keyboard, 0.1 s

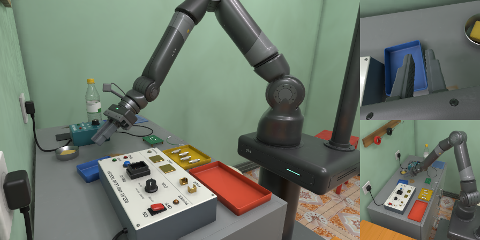R -245 248 620, -59 60 -54, -67 1 75, 18. Camera 329, 0 29 96, 100 0 0

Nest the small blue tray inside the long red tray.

> a1 f5 s1
